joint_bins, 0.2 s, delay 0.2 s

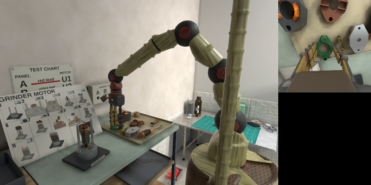R joints -28 13 20 92 0 54 117, 541 269 40, 0 0 -100, -100 -1 0, 55. Torso joints 64. Camera -244 781 440, 74 -64 -22, -65 -76 0

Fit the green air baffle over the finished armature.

128 128 128 128 128 129 128 96 128
